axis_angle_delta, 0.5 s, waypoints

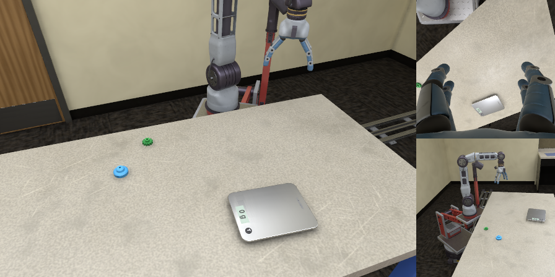R 562 274 276, 0 0 -100, 0 100 0, 126, tips 18 -73 147, 18 73 147, -18 73 147, -18 -73 147. Base. Camera 1566 245 708, -76 -19 -62, -24 97 0

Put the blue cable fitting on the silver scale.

position: 5.9 -7.6 -1.7; gripper: 9.5; thumb: 0.0 1.7 0.0; index: 0.0 -2.1 0.0; middle: 0.0 -2.1 0.0; ring: 0.0 2.1 0.0
base: 0.0 0.0 0.0
